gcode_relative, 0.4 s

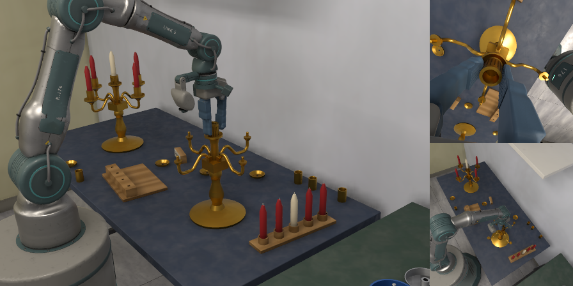R 529 -47 295, 0 -1 -100, -100 0 0, 32. Base. Camera -338 -1149 841, 58 72 -39, 77 -64 -5

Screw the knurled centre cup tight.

G91 G1 X6.0 Y11.4 Z-0.3 A0.2 B0.0 C-47.7 S0.0
